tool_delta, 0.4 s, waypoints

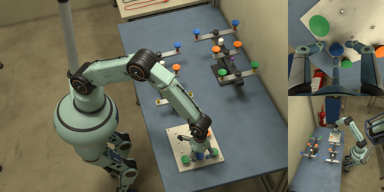R 114 1553 874, 0 100 0, 73 0 68, 55, tips 0 -36 147, 31 17 147, -31 18 147. Base. Camera 1597, -7 78 62, 100 9 0

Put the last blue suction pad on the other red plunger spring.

R500500500500501500488t500506500i495497500m505497500 B500500500
